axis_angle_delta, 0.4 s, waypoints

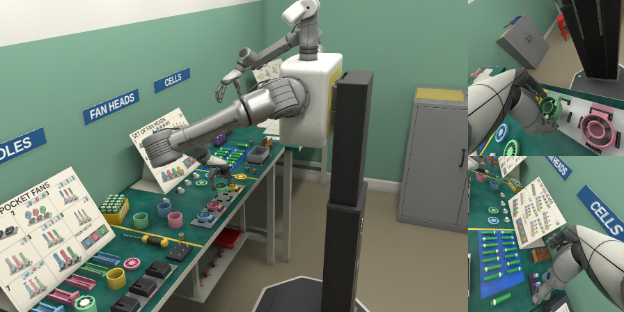R 571 -499 288, 0 0 -100, 71 71 0, 104, tips 9 -10 133, 25 112 135, 6 113 135, -11 113 131. L 396 31 67, 0 0 -100, 64 77 0, 31, tips 13 -17 134, 17 -80 135, 7 -48 68, -11 -46 60. Base. Camera -268 1404 863, 37 -84 -40, -92 -39 -4

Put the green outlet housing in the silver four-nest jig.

right position: 0.1 -0.1 -0.1; thumb: 0.0 0.0 0.0; index: 0.0 0.0 0.0; middle: 0.0 0.0 0.0; ring: 0.0 0.0 0.0
left position: -0.9 0.1 -1.4; rotation: -0.12 0.39 -0.91 0.8; gripper: 1.6; thumb: 0.1 -1.7 -0.2; index: 0.2 1.7 -0.3; middle: 0.0 0.0 -0.1; ring: 0.0 0.0 0.0
base: 0.0 -0.1 0.0
